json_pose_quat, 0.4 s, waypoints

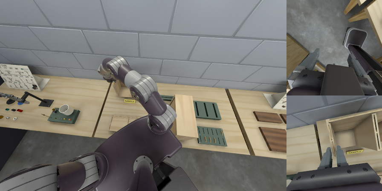R 612 -128 1037, 26 -20 -94, -64 -77 -1, 18. L 105 464 1079, 0 0 -100, 1 -100 0, 94. Base. Head -34 60. Camera -2 -35 1738, 41 -28 -87, -57 -82 0
{"right": {"position": [0.612, -0.128, 1.037], "rotation": [0.051, 0.926, -0.338, 0.159], "gripper": 0.018}, "left": {"position": [0.105, 0.464, 1.079], "rotation": [0.000, 1.000, 0.003, 0.000], "gripper": 0.094}, "base": [0.000, 0.000, 0.000], "head": [-0.601, 1.050]}

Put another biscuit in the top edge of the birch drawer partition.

{"right": {"position": [0.468, -0.197, 1.076], "rotation": [0.008, 0.826, -0.552, 0.115]}, "left": {"position": [0.104, 0.463, 1.079], "rotation": [0.000, 1.000, 0.003, 0.001]}}
